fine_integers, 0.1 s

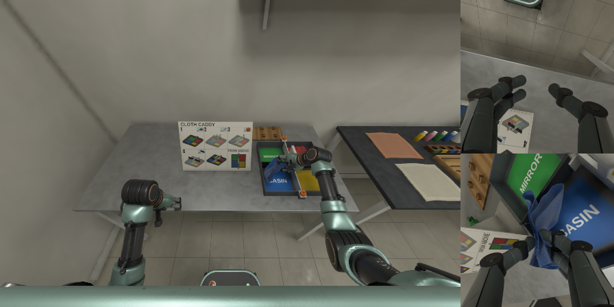R 625 -265 940, 44 35 -83, -59 -58 -56, 2, tips 0 -10 145, 12 10 147, -12 9 146. L 382 249 972, 21 0 -98, -17 98 -4, 32, tips 0 25 145, 12 -24 146, -12 -24 147. Base. Head 0 49. Camera 131 0 1595, 66 0 -75, 0 -100 0
62526,-26503,94037,-23813,10205,-3844,222,0,-1021,14511,1152,964,14663,-1152,859,14614,38246,24919,97179,-2621,29223,-265,3194,0,2515,14544,1151,-2380,14620,-1152,-2397,14674,0,0,0,2,8487

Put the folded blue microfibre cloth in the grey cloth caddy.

62288,-26719,93784,-23833,10264,-3880,0,0,-142,14146,1152,271,14407,-1151,245,14404,38239,24918,97183,-2620,29222,-250,3204,0,2535,14534,1152,-2389,14614,-1151,-2407,14668,-1,12,1,-4,8491
